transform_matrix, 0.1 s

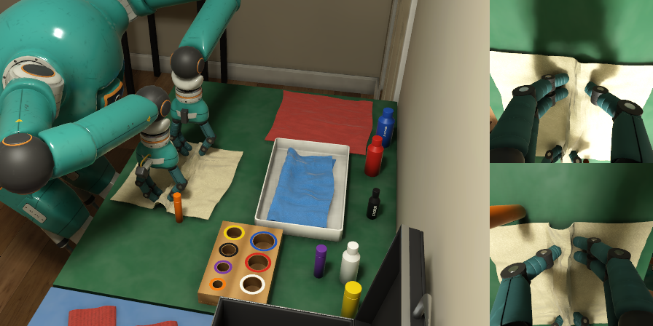R 358 -246 16, -1 -1 -100, -100 6 1, 15, tips 0 -22 144, 12 10 146, -12 10 146. L 377 -72 18, -2 -1 -100, 100 -5 -1, 20, tips 0 26 146, 12 -11 147, -12 -12 147. Base. Camera 738 -1136 847, -17 77 -62, 98 21 0
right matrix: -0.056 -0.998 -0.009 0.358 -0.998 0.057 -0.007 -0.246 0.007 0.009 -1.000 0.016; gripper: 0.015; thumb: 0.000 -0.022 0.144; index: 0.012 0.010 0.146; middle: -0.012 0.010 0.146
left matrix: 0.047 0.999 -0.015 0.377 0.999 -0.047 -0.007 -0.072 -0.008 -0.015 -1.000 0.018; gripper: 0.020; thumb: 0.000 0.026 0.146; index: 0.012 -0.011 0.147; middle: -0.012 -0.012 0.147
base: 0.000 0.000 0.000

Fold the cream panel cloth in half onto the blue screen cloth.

right matrix: -0.058 -0.998 -0.009 0.359 -0.998 0.058 -0.007 -0.246 0.007 0.008 -1.000 0.014; gripper: 0.020; thumb: 0.000 -0.025 0.146; index: 0.012 0.011 0.146; middle: -0.012 0.011 0.146
left matrix: 0.048 0.999 -0.022 0.376 0.999 -0.048 -0.005 -0.072 -0.007 -0.021 -1.000 0.016; gripper: 0.005; thumb: 0.000 0.009 0.143; index: 0.012 -0.012 0.147
